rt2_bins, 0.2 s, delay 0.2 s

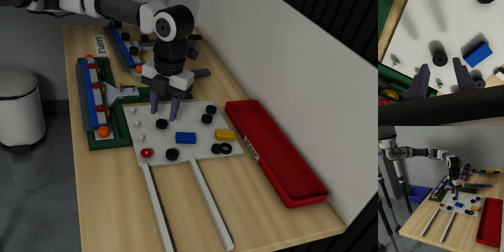R 704 0 49, 0 -2 -100, 75 -66 1, 41. Base. Camera 512 -601 536, 31 71 -64, 95 -29 15

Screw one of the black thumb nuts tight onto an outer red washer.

0 128 128 125 130 128 135 161 128 128 128
